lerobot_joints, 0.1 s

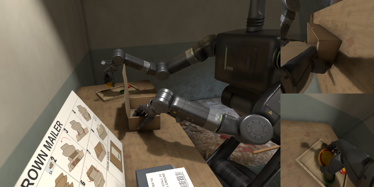R joints 51 40 -5 71 3 -95 51, 553 -581 892, 1 0 -100, 35 -94 0, 65, tips 16 8 124, 21 87 125, 4 88 125, -13 82 122, -27 84 109. L joints 54 4 -48 75 62 -66 -89, 554 -107 828, 58 -24 -78, 49 86 10, 3, tips 18 -43 123, 20 -62 124, 4 -60 125, -13 -57 121, -27 -60 109. Torso joints 249. Base. Camera 809 522 1277, -36 -85 -39, -91 42 -6
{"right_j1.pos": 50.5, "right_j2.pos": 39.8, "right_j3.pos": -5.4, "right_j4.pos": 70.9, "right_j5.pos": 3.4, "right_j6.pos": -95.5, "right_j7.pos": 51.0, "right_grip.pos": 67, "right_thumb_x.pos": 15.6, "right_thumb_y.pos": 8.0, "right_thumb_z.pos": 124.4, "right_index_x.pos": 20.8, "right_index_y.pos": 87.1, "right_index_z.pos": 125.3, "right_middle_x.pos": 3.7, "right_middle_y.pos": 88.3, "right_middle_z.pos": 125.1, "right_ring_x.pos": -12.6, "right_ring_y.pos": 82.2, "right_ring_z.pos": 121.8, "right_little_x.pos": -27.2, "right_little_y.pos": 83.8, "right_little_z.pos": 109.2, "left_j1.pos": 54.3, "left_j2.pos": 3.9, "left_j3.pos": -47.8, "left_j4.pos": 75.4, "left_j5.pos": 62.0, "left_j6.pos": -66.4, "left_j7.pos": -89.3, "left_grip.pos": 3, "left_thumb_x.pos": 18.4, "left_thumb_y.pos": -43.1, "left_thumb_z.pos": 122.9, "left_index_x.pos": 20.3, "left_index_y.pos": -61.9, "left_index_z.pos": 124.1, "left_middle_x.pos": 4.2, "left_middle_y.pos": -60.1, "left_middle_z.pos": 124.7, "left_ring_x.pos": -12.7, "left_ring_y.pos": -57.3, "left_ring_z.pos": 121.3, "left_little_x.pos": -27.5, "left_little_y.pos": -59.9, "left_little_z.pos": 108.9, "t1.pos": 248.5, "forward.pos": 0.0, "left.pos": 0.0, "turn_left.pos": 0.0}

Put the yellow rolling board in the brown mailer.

{"right_j1.pos": 39.9, "right_j2.pos": 42.0, "right_j3.pos": -1.0, "right_j4.pos": 88.6, "right_j5.pos": 11.7, "right_j6.pos": -99.2, "right_j7.pos": 44.2, "right_grip.pos": 52, "right_thumb_x.pos": 15.7, "right_thumb_y.pos": 26.8, "right_thumb_z.pos": 122.6, "right_index_x.pos": 20.3, "right_index_y.pos": 76.8, "right_index_z.pos": 125.2, "right_middle_x.pos": 4.2, "right_middle_y.pos": 81.5, "right_middle_z.pos": 124.8, "right_ring_x.pos": -12.2, "right_ring_y.pos": 80.6, "right_ring_z.pos": 121.7, "right_little_x.pos": -27.3, "right_little_y.pos": 83.7, "right_little_z.pos": 109.2, "left_j1.pos": 54.3, "left_j2.pos": 3.9, "left_j3.pos": -47.7, "left_j4.pos": 75.1, "left_j5.pos": 62.1, "left_j6.pos": -66.2, "left_j7.pos": -89.5, "left_grip.pos": 0, "left_thumb_x.pos": 22.3, "left_thumb_y.pos": -69.1, "left_thumb_z.pos": 109.9, "left_index_x.pos": 20.4, "left_index_y.pos": -42.8, "left_index_z.pos": 115.7, "left_middle_x.pos": 4.5, "left_middle_y.pos": -53.8, "left_middle_z.pos": 122.0, "left_ring_x.pos": -12.3, "left_ring_y.pos": -54.3, "left_ring_z.pos": 120.2, "left_little_x.pos": -27.5, "left_little_y.pos": -59.9, "left_little_z.pos": 108.9, "t1.pos": 248.4, "forward.pos": 0.0, "left.pos": 0.0, "turn_left.pos": 0.0}
